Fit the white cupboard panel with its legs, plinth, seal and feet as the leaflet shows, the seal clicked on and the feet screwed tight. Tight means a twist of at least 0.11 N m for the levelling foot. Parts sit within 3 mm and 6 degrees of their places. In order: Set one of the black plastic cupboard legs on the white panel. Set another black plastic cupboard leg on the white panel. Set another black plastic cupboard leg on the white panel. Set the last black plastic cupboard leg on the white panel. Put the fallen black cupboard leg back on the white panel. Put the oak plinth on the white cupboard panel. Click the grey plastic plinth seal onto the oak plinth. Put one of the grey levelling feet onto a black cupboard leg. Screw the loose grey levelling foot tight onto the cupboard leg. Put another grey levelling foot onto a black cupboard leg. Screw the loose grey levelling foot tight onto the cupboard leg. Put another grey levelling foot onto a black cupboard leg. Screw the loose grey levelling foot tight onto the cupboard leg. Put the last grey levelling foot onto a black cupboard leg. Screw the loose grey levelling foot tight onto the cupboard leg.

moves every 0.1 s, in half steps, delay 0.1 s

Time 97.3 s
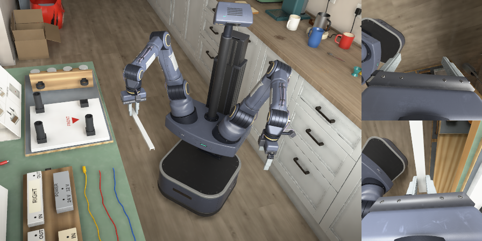C539 R464758574500600500409500459021e490693648 L615762515500600500498500400110e631693591

R501542502e500544500 L499544503e500544500
R500540500e500542500 L501540502e500542500
R501542502e500544500 L501540502e499544498
R501542502e500544500 L501542502e499544498
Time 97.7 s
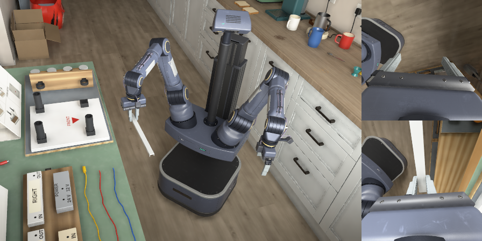C539 R464767574500600500409500459021e490702648 L615771515500600500498500400110e631702591

R501542502e500544500 L501542502e499544498
R498544501e500544500 L501544502e499544498
R499540503e500544500 L501542502e500544500
R501544502e500544500 L499544503e499544498
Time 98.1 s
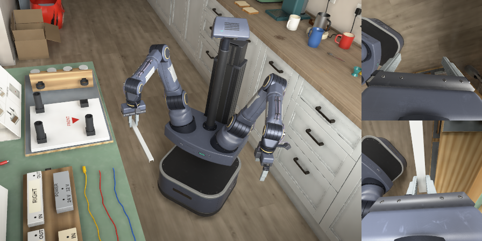C539 R464777574500600500409500459021e490711648 L615780515500600500498500400110e631711591

R501540502e500542500 L500540500e499542498
R501538502e500542500 L500538500e499542498
R501540502e500544500 L501540502e500544500
R500542500e500544500 L501542502e500544500
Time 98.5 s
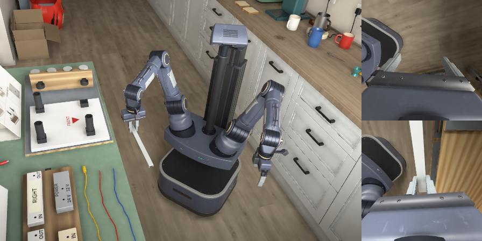C539 R464785574500600500409500459021e490720648 L615789515500600500498500400110e631720591

R500542500e500544500 L501542502e500542500
R501542502e500542500 L501542502e500542500
R501542502e500544500 L501542502e500544500
R501544502e500544500 L501544502e499544498
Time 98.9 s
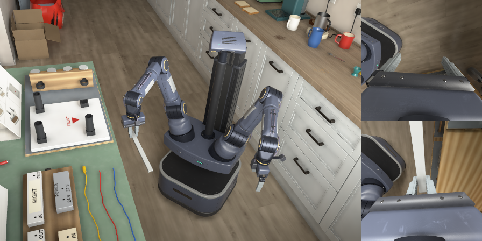C539 R464795574500600500409500459021e490729648 L615798515500600500498500400110e631729591

R501540502e500544500 L501540502e499544498
R501542502e500544500 L501542502e500544500
R500540500e500544500 L500540500e500544500
R500538500e500542500 L500538500e500542500
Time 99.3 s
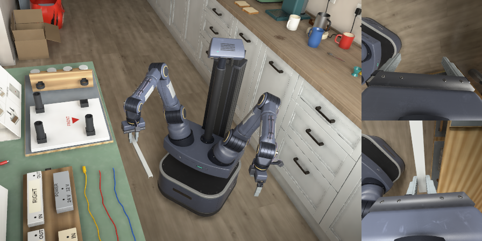C539 R464803574500600500409500459021e490739648 L615807515500600500498500400110e631738591

R501534502e500542500 L499534503e500542500
R501526502e501538502 L499526503e500538500
R501516502e500526500 L500516500e500526500
R500508500
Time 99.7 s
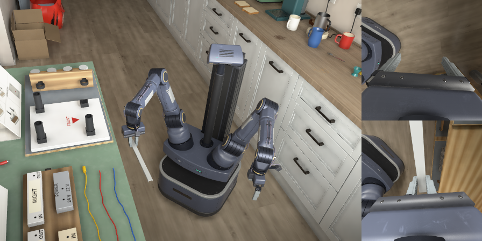C539 R464810574500600500409500459021e490747648 L615814515500600500498500400110e631746591

L501502502
hold
R501500502
hold
hold
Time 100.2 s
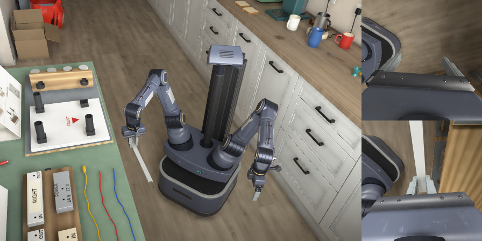C539 R464811574500600500409500459021e490749648 L615814515500600500498500400110e631748591

R501524502
R501562502
R500596500
R500608500
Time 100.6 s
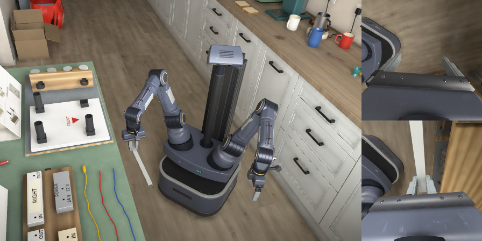C539 R464819574500600501409500459021e490749647 L615814515500600500498500400110e631748591

R498614501
R501616502
R501614502
R500614500
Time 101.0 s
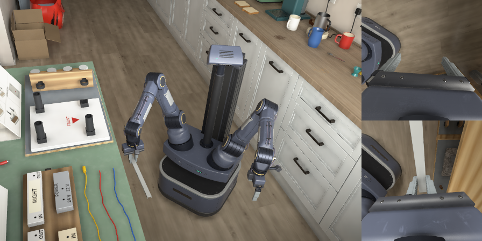C539 R464843574500600501409500459021e487751642 L615814515500600500498500400110e631748591

R500614500
R500612500
R501614502
R500612500
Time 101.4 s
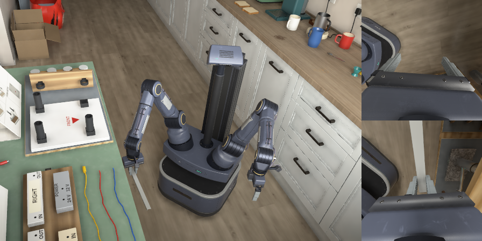C539 R464864574500600501409500459021e483756631 L615814515500600500498500400110e631748591

R500616500
R500614500498502501500
R500612500
R500614500
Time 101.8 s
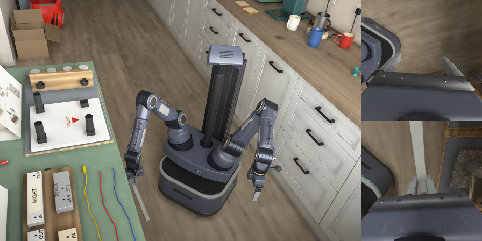C539 R464891574500600500409500460021e477766617 L615814515500600500498500400110e631748591

R500612500
R501612502
R496614501498502501500
R493612498
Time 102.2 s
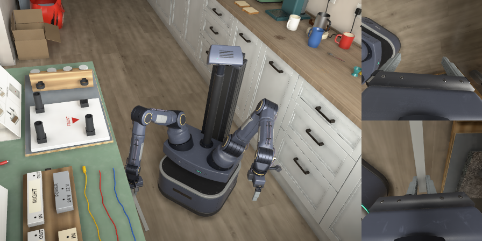C539 R464915574500600500408500460021e473782604 L615815515500600500498500400110e631748591

R489612497498502501500
R485612499498504501500
R483600499
R485586501
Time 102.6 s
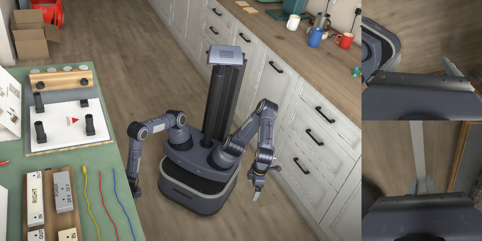C539 R462939573500600500407500462021e468803595 L615815515500600500498500400110e631748591

R491554499500502500500
R496526499
hold
hold
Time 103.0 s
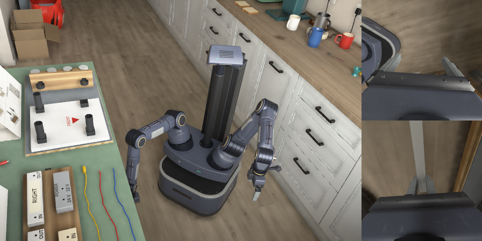C539 R460949573500600500407500463021e466815593 L615814515500600500498500400110e631748591

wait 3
R499498498
hold
R501498497
hold
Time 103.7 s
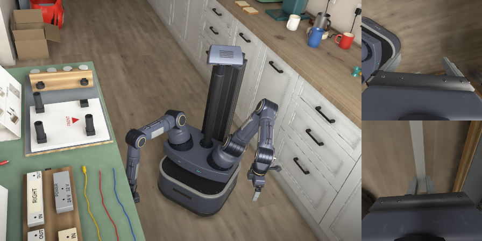C539 R460949573500600500407500463021e466815593 L615815515500600500498500400110e631748591

hold
R494530502
R489562504
R489574504499506498500
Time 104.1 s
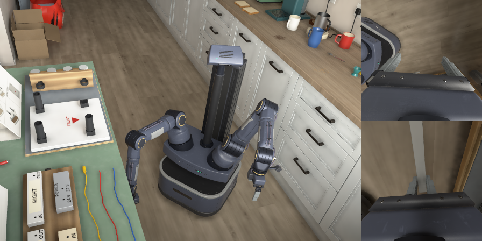C539 R459953573500600500407500463021e466817593 L615815515500600500498500400110e631748591

R487564500498516501500
R487548500498526501500
R489532499498536501500
R491518497500540500500
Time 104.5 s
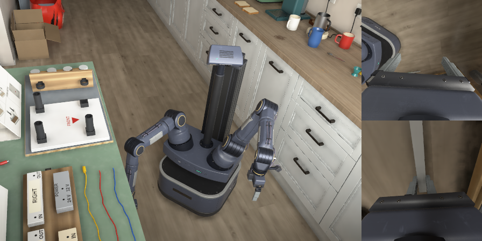C539 R457966573500600500403500476021e464831594 L615815515500600500498500400110e631748591

R495510497500540500500
R497504499500540500500
R498502501498538501500
R500500500498538501500
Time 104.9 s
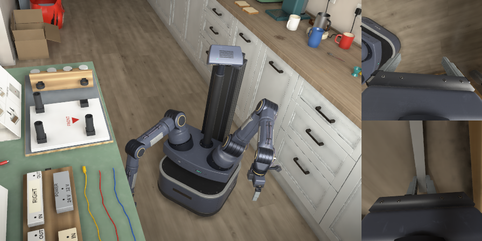C539 R456968573500600500400500505021e466834593 L615815515500600500498500400110e631748591

R500498500500540500500
R500498500500540500500
R499498498500540500500
R500498500500540500500
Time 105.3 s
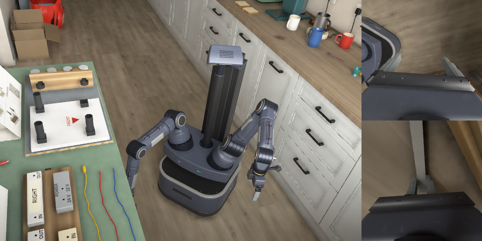C539 R456968573500600500406500534021e467834592 L615815515500600500498500400110e631748591

R500498500500538500500
R500498500498538501500
R500498500498540501500
R500498500500540500500
